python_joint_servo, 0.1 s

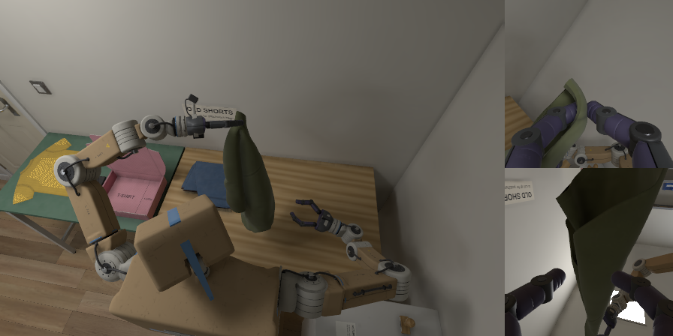R joints 49 67 -94 92 36 56 -14, 389 -233 1129, 25 95 17, -97 26 1, 44, tips 0 -31 146, 0 30 147. L joints 134 33 -86 97 -23 16 -101, 403 -31 1566, 34 -93 -13, -68 -33 66, 0, tips 0 4 146, 0 -11 147. Torso joints 614. Base. Camera -172 -202 2144, 58 14 -80, 18 -98 -5
right.servo_j([0.864, 1.171, -1.648, 1.602, 0.634, 0.984, -0.242])
right.gripper.move(0.044)
right.move_thumb(0.000, -0.031, 0.146)
right.move_index(0.000, 0.030, 0.147)
left.servo_j([2.333, 0.575, -1.507, 1.691, -0.404, 0.272, -1.756])
left.gripper.move(0.000)
left.move_thumb(0.000, 0.004, 0.146)
left.move_index(0.000, -0.011, 0.147)
torso.move(0.614)
base.move(0.000, 0.000, 0.000)

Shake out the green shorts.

right.servo_j([0.777, 1.087, -1.580, 1.511, 0.730, 1.048, -0.178])
right.gripper.move(0.036)
right.move_thumb(0.000, -0.025, 0.145)
right.move_index(0.000, 0.022, 0.145)
left.servo_j([2.308, 0.570, -1.502, 1.623, -0.348, 0.397, -1.860])
left.move_thumb(0.000, -0.028, 0.124)
left.move_index(0.000, 0.034, 0.114)
